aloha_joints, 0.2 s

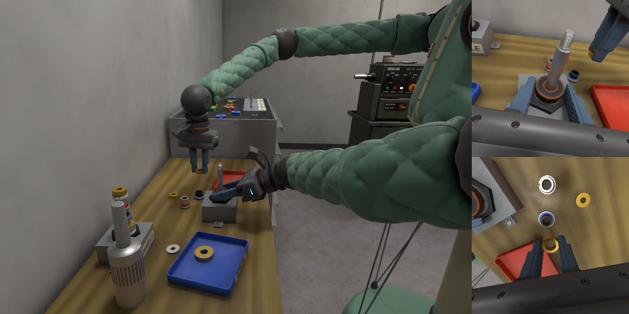R joints 88 -1 -109 74 -87 71 -16, 767 260 91, 0 0 -100, 100 3 0, 24. L joints 53 69 -94 128 -19 -62 102, 661 340 70, 91 3 -41, 3 -100 0, 46. Torso joints 748. Camera 402 959 414, 31 -89 -34, -94 -34 1
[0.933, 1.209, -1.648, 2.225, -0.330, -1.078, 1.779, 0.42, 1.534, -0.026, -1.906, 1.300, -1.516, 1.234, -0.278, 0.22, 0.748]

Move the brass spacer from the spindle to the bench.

[0.934, 1.205, -1.654, 2.212, -0.300, -1.061, 1.772, 0.42, 1.486, -0.019, -1.926, 1.232, -1.537, 1.203, -0.341, 0.00, 0.747]
